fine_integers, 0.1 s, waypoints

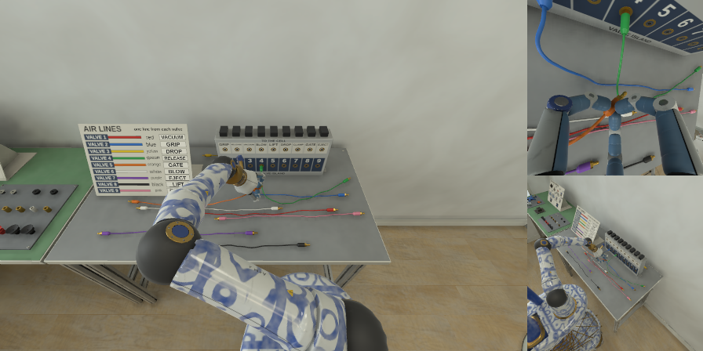R 550 175 929, 37 -38 -85, -41 -89 21, 9, tips 0 -15 132, 8 4 129, -12 6 133. Base. Head 0 48. Camera 19 151 1595, 67 0 -74, 0 -100 0
55045,17476,92872,27040,-5132,6505,893,0,-1504,13200,782,422,12939,-1184,642,13257,0,0,0,-8,8367

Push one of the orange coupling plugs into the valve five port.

55378,15131,93681,27710,-1006,8338,0,0,-601,12493,514,239,12915,34,-435,12055,-6,1,1,-25,8366
